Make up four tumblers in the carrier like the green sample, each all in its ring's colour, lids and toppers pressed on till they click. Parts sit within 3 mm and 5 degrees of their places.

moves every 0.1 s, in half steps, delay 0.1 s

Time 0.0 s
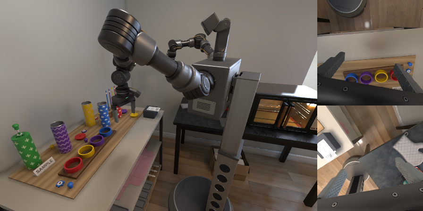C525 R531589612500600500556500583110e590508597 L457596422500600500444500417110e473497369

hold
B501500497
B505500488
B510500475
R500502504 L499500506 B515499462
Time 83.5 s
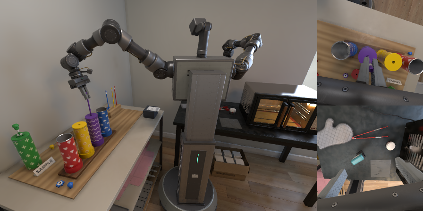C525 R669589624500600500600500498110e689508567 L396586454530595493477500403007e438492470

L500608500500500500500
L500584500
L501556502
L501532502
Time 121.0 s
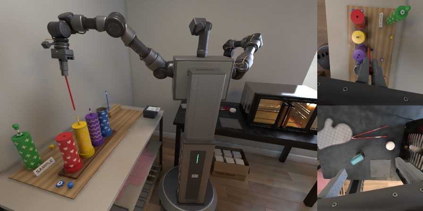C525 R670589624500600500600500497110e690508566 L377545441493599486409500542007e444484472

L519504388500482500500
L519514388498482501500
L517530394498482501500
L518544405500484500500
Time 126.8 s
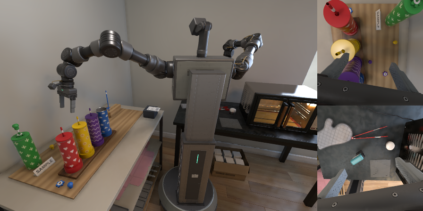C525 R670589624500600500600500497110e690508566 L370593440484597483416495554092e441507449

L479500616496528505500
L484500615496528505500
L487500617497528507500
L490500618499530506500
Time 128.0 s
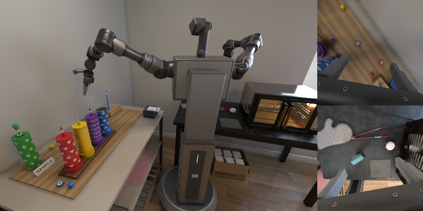C525 R670589624500600500600500497110e690508566 L362593513464593492463494593092e426504477

L503500619497528507500
L509500618498528504500
L514504617498528504500
L517514615497528507500
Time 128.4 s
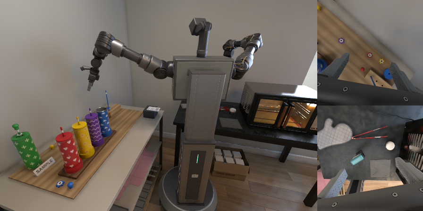C525 R670589624500600500600500497110e690508566 L362593537460591498483495598092e421507491

L518534605497526507500
L517558593499524506500
L514580581499520503500
L512592571499516503500
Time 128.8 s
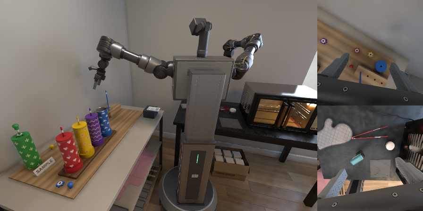C525 R670589624500600500600500497110e690508566 L366599559456590503501497600092e417514504

L512598566499516503500
L512598566498516504500
L512590559499514503500e481628526
Re500498500 L506572543500510504500e487662501
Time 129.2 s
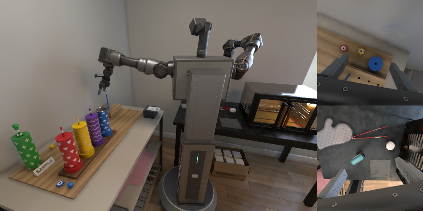C525 R670589624500600500600500497110e690508566 L368619574455589507513499599092e412532515

L504560536500508504500e500662500
L507558533499508503500
L508548538499508503500
L507538529498508501500
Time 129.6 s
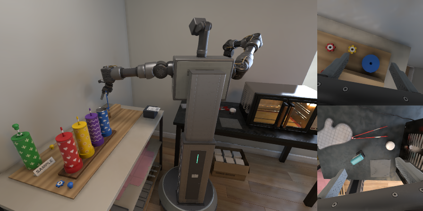C525 R670589624500600500600500497110e690508566 L369633581454588510520500598092e412562516

L506520517
hold
hold
hold
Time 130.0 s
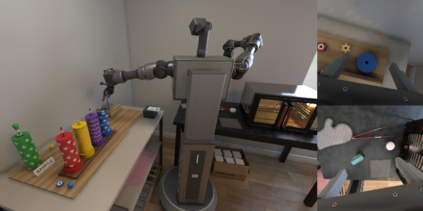C525 R670589624500600500600500497110e690508566 L370638586454588510523501597092e413569519

hold
R500506500 L498506501
R501520502e501520502 L500520500e499516498
R500538500e501538502 L502538499e499534498
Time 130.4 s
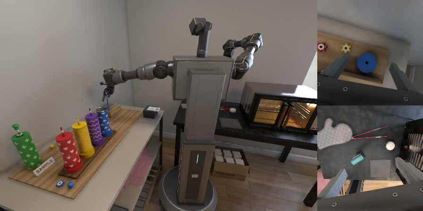C525 R670589624500600500600500497110e690508566 L370639585454588510523500597092e413569519

R500550500e501550502 L500550500e499546498
R500550500e502548499 L498550501e500548500
R500548500e502548499 L500548500e500548500
R500546500e500546500 L502546499e499548498
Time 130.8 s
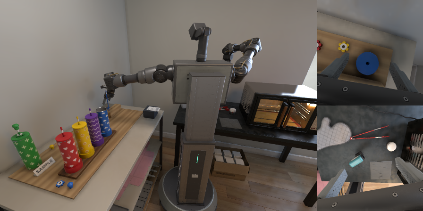C525 R670598624500600500600500497110e690517567 L370648585454588510523500597092e413577519

R502538499e499542498 L502538499e499542498
R502524499e496530498 L500524500e499530498
R500508500
hold
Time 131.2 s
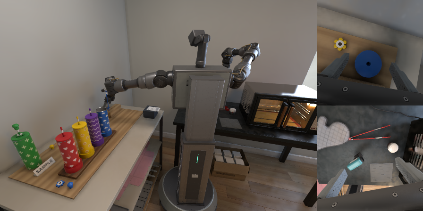C525 R670606624500600500600500497110e690525566 L370656585454588510523500597092e413586519

hold
hold
hold
L503518501
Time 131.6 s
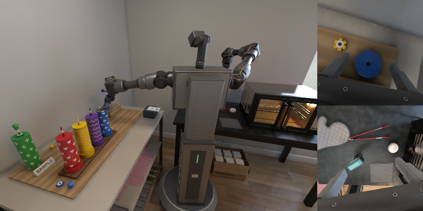C525 R670606624500600500600500497110e690525566 L370656585454588510523500597092e413586519

L503534501
L503542501501500502500
L503538501
L502526499
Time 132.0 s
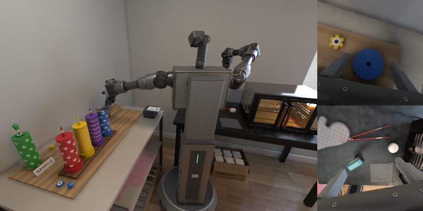C525 R670606624500600500600500497110e690525566 L371662585454588511523500597092e414589519

L500514500
L500506500
hold
hold
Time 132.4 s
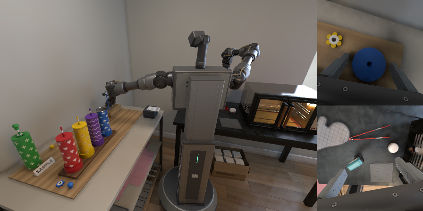C525 R670606624500600500600500497110e690525566 L371665585454588511523500597092e414591519

L500500500500500500463
hold
hold
hold
hold
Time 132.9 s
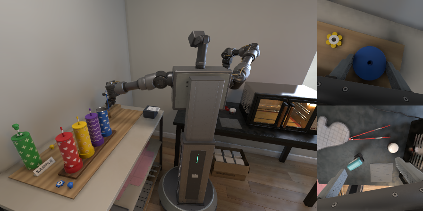C525 R670606624500600500600500497110e690525566 L371665585454588511523500597072e414591519

hold
L500476500
L498452497500498500500
L487434480502492499500
L472428461502488499500
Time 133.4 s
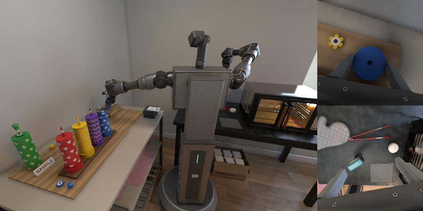C525 R670606624500600500600500497110e690525566 L370661585454588511523500597072e413588519

L460422445500484500500
L453420438500480500500
L452416436499478498500e501348494
L454414432499480498500e508376490
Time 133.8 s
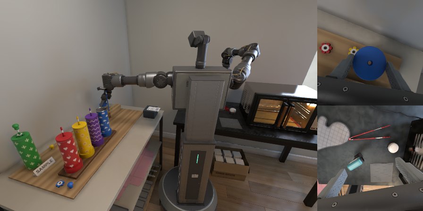C525 R670606624500600500600500497110e690525566 L363646575453588506512499599072e411568515

L453416430500478500500e510412482
L450416430500478500500
L450418433500478500500
L450420433500480500500
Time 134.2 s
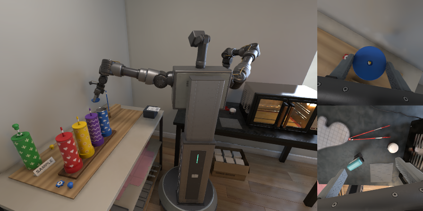C525 R670606624500600500600500497110e690525566 L353628562453588499496499600072e413546512

L452418433498480501500
L457420437497480499500
L472432445500480500500
L488448448500480500500
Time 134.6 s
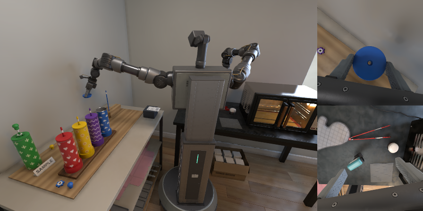C525 R670606624500600500600500497110e690525566 L343612548454588492482499598072e415537509

L505470442498476501500e515464486
L517488430498470501500e515462479
L525498417500464500500e515464471
L529500412502462499500e512472466
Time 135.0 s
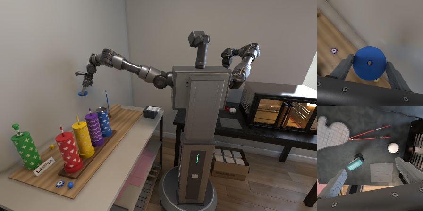C525 R670606624500600500600500497110e690525566 L343605536455588484465499594072e418530506

L529500408499460498500e517470470
L533500410499460498500e514474474
L539500413499460498500e517470475
L550500418500460500500e519468471
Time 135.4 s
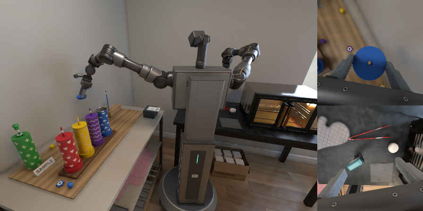C525 R670606624500600500600500497110e690525566 L349605517462588473441499581072e421524500

L562498422500460500500e521468465
L576500425500460500500e526464467
L590500433499462498500e530462462
L601500440499464498500e532464458
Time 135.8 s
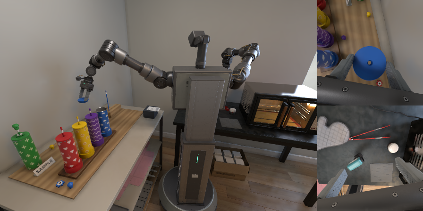C525 R670606624500600500600500497110e690525566 L361605501470588463420499561072e425517492

L608498450499466498500e538456466
L612500456501468497500e540458470
L613500461501470497500
L606502465501472497500
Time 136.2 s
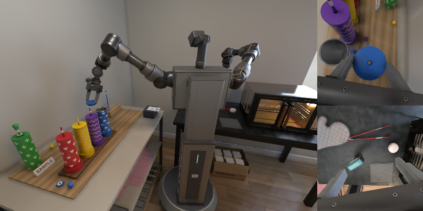C525 R670606624500600500600500497110e690525566 L383605490481588457408499540072e433509485

L586504471499476498500
L558504479500484500500
L530504491500492500500
hold
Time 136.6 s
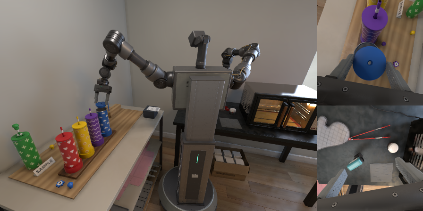C525 R670606624500600500600500497110e690525566 L401606484488588455403499524072e438506478

L501500502
hold
hold
hold
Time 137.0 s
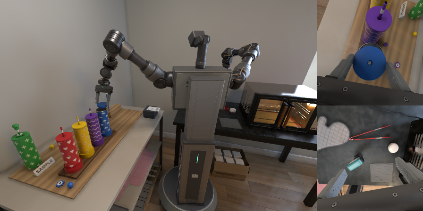C525 R670606624500600500600500497110e690525566 L402606484489588454403499523072e438505477

L498496504499500498500
L497494507
L497496507
hold
hold
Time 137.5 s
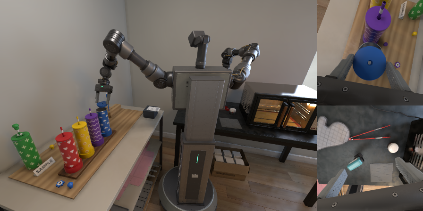C525 R670606624500600500600500497110e690525566 L402605485489588454403500523072e438505479

hold
hold
hold
L495504482
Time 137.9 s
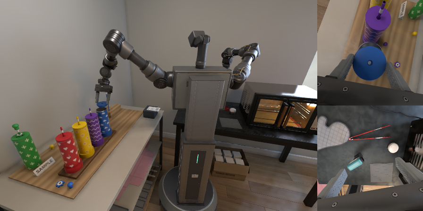C525 R670606624500600500600500497110e690525566 L402605485489588454403500523072e438505479

L493510467
L494512468
L496514483
L500514496
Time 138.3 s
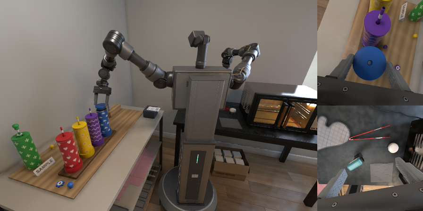C525 R670606624500600500600500497110e690525566 L401607479489588454403500522072e438506476

L501516502
L501514502
L500514500
L499518498
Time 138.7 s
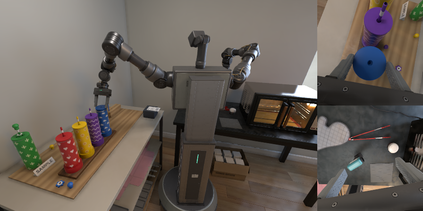C525 R670606624500600500600500497110e690525566 L401610479489588454403500522072e437508476

L499520498
L497520499
L500524500
L497524499
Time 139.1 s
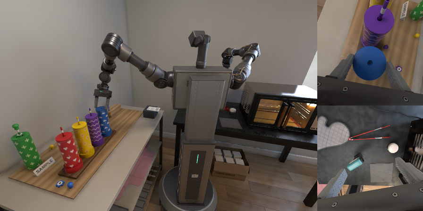C525 R671606624500600500600500497110e690525566 L401612479488588453403499522072e435510476

L497524499
hold
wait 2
L499512498
L500504500501500497515
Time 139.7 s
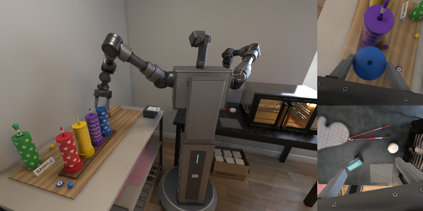C525 R671607624500600500600500497110e690525566 L401612479488588453403499522072e435510476

L500502500
hold
hold
L502494499
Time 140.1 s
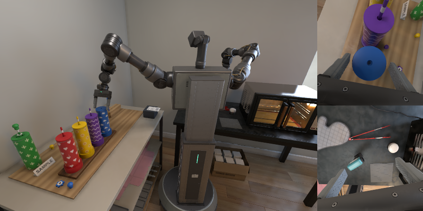C525 R670606624500600500600500497110e690525566 L400613479489588453403500523087e435510476

L502478499
L499462503500498500460
L496464517503490501460
L496476534503480501460
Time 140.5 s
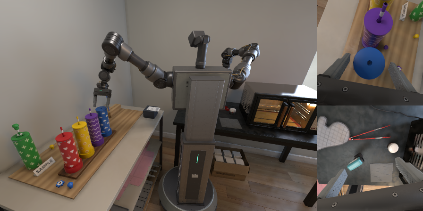C525 R670606624500600500600500497110e690525566 L401609479489588453402500522083e437507476

L494488549503470501460e488492555
L488494560504464502500e484494567
L487496565504462502500
L490494566504460502500e481506560
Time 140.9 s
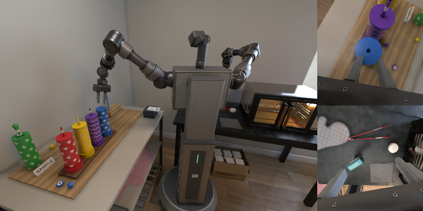C525 R670606624500600500600500497110e690525566 L399605488497589454400499503029e435506486

L491494563504460502500e486504564
L489494564505460504500e486508556
L488494567505460504500e486512549
L488494567505462504500e491508553
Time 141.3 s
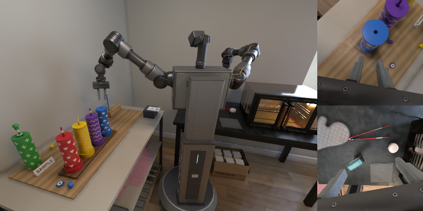C525 R670606624500600500600500497110e690525566 L397604502508590457403497475029e432507498

L489496564504462502500e491510553
L489494564504462502500e489516545
L489494564506460501500e493514548
L487494565507460503500e494512547
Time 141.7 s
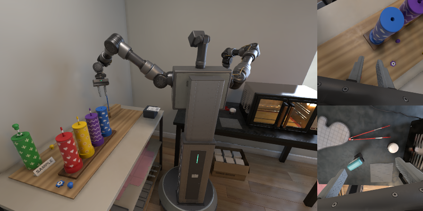C525 R670606624500600500600500497110e690525566 L394602516517591463414496449029e430509509

L487494565505462504500
L488494567505462504500e494518539
L488494567504460502500e496518543
L487494565504460502500e495518541
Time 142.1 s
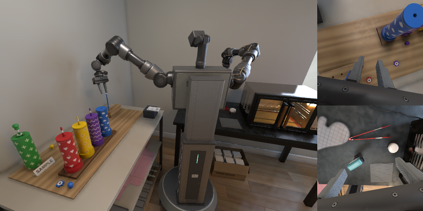C525 R670606624500600500600500497110e690525566 L392601529524593473432496427029e428513518

L487494568505460504500
L486494566505462504500
L487494565507462503500
L488494562506464501500
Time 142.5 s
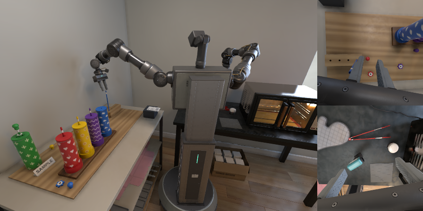C525 R670606624500600500600500497110e690525566 L389600544529594483456497410029e427517526

L489496550504472502500
L492498536501480502500
L497498518501488502500
L499498506
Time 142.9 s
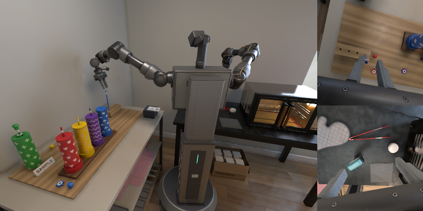C525 R670606624500600500600500497110e690525566 L387599554530595491475499403029e426521532

hold
hold
hold
L500518500
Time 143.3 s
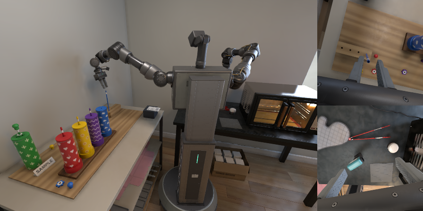C525 R670606624500600500600500497110e690525566 L387599555530595492478499403029e426522532

L500538500
L500556500502500499500
L500562500
L500558500
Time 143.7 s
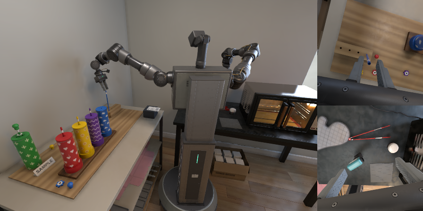C525 R670606624500600500600500497110e690525566 L387605555530595492477499403029e424525530

L500546500
L500530500
L501516502
L500506500
